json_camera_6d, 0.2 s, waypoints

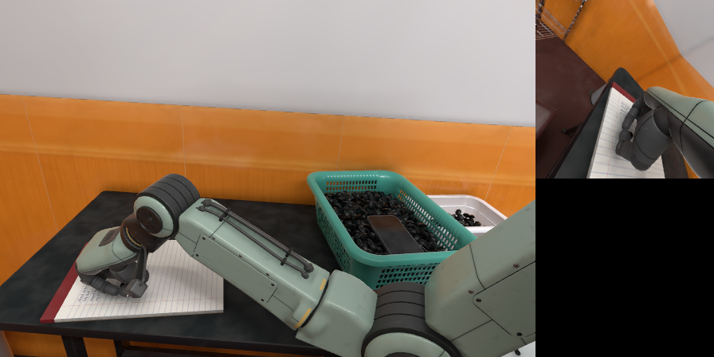R -266 205 609, -3 76 65, -98 -14 13, 0, tips 22 44 129, 25 65 131, 8 53 78, -13 51 70. Camera 470, 5 -90 -43
{"arm": {"position": [-0.266, 0.205, 0.609], "rotation": [-0.191, 0.636, -0.748, -0.981, -0.143, 0.129], "gripper": 0.000, "thumb": [0.022, 0.044, 0.129], "index": [0.025, 0.065, 0.131], "middle": [0.008, 0.053, 0.078], "ring": [-0.013, 0.051, 0.070]}}

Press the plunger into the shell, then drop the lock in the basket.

{"arm": {"position": [-0.266, 0.205, 0.610], "rotation": [-0.191, 0.636, -0.748, -0.981, -0.143, 0.129], "gripper": 0.000, "thumb": [0.023, 0.048, 0.127], "index": [0.026, 0.061, 0.128], "middle": [0.008, 0.053, 0.078], "ring": [-0.013, 0.051, 0.070]}}
